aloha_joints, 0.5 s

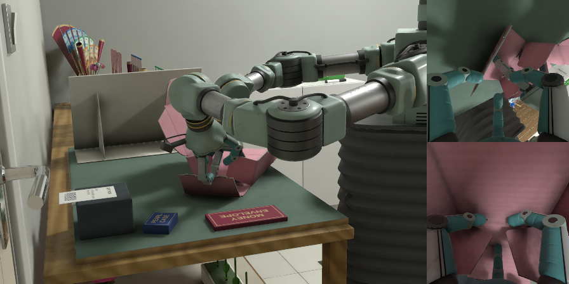R joints 85 -5 -94 73 -123 89 83, 513 147 19, 10 16 -98, -86 51 -1, 70, tips 0 -31 132, 24 12 130, -62 36 148. L joints 71 56 -65 96 -102 95 -23, 495 239 88, 0 -55 -84, 86 -43 28, 47, tips 0 30 133, 30 -18 130, -26 -15 133. Torso joints 242. Base. Camera 91 1405 439, 32 -92 -23, -95 -32 -4
[1.238, 0.984, -1.142, 1.673, -1.779, 1.663, -0.405, 0.33, 0.000, 0.030, 0.133, 0.030, -0.018, 0.130, -0.026, -0.015, 0.133, 1.491, -0.083, -1.645, 1.266, -2.148, 1.545, 1.445, 0.49, 0.000, -0.031, 0.132, 0.024, 0.012, 0.130, -0.062, 0.036, 0.148, 0.242, 0.000, 0.000, 0.000]

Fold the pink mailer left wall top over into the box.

[1.210, 0.974, -1.140, 1.671, -1.767, 1.636, -0.403, 0.38, 0.000, 0.030, 0.133, 0.038, -0.019, 0.141, -0.027, -0.015, 0.133, 1.484, -0.111, -1.673, 1.231, -2.155, 1.556, 1.440, 0.53, 0.000, -0.030, 0.133, 0.026, 0.015, 0.133, -0.066, 0.038, 0.148, 0.242, 0.000, 0.000, 0.000]
